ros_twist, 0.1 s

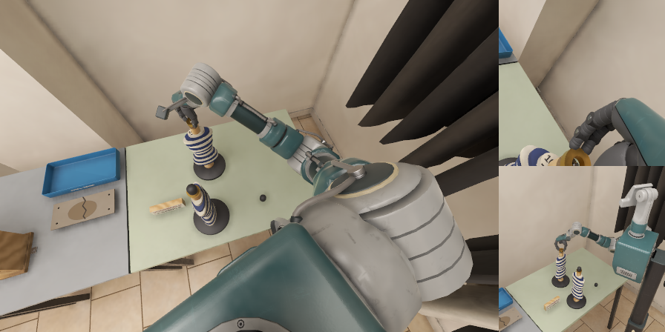R 568 -124 336, 1 1 -100, 99 16 1, 26, tips 16 22 125, 24 62 125, 7 66 125, -10 43 56, -22 42 51. Base. Head -34 63. Camera 106 -39 852, 37 -25 -89, -57 -82 0

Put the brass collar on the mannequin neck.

twist: {linear: {x: 0.006, y: -0.002, z: -0.029}, angular: {x: 0.00, y: 0.00, z: 0.00}}
gripper: {position: 0.012}
thumb: {thumb_x: 0.000, thumb_y: 0.000, thumb_z: 0.000}
index: {index_x: 0.000, index_y: 0.000, index_z: 0.000}
middle: {middle_x: 0.000, middle_y: 0.000, middle_z: 0.000}
ring: {ring_x: 0.000, ring_y: 0.000, ring_z: 0.000}
little: {little_x: 0.000, little_y: 0.000, little_z: 0.000}
cmd_vel: {linear: {x: 0.000, y: 0.000}, angular: {z: 0.00}}
head: {pan: 0.00, tilt: 0.00}
